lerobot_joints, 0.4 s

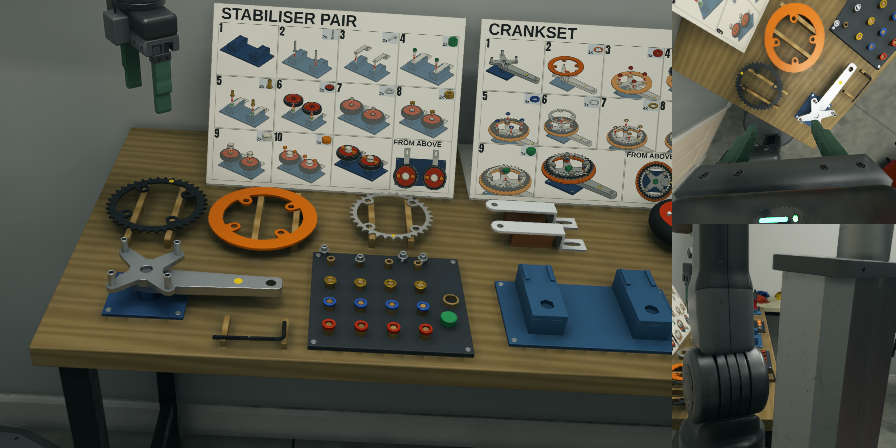R joints 18 14 93 0 73 -16, 406 -181 250, 0 0 -100, -3 -100 0, 77. Torso joints 478. Base. Camera -35 -1094 737, 54 62 -57, 78 -62 5
{"j1.pos": 17.9, "j2.pos": 14.1, "j3.pos": 93.4, "j4.pos": 0.0, "j5.pos": 72.5, "j6.pos": -16.2, "grip.pos": 70, "t1.pos": 478.1, "forward.pos": 0.0, "left.pos": 0.0, "turn_left.pos": 0.0}

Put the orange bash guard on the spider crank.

{"j1.pos": 16.1, "j2.pos": 22.3, "j3.pos": 89.1, "j4.pos": 0.0, "j5.pos": 68.8, "j6.pos": -0.8, "grip.pos": 36, "t1.pos": 478.1, "forward.pos": 0.0, "left.pos": 0.0, "turn_left.pos": 0.0}
